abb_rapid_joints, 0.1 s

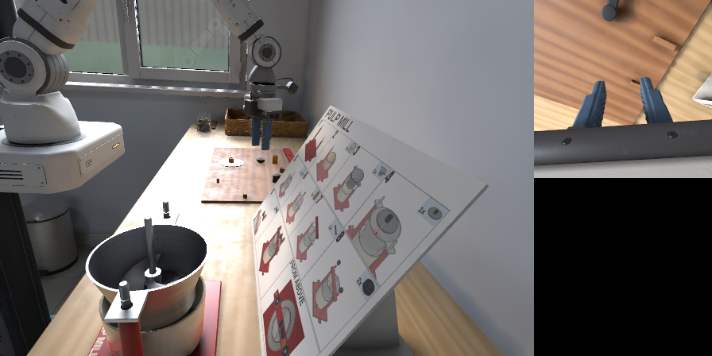R joints -5 33 107 0 40 -26, 575 49 996, 0 0 -100, 52 -85 0, 37. Torso joints 591. Base. Camera 541 -743 1202, 7 93 -36, 100 -5 6
MoveAbsJ [-5.5,32.8,106.8,-0.2,40.5,-25.7], vmax, fine, tool0;
g_MoveTo 37.4;
Set_torso [590.6];
Set_base [0.0,0.0,0.0];

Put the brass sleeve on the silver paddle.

MoveAbsJ [-10.8,36.5,102.6,0.2,40.7,-20.7], vmax, fine, tool0;
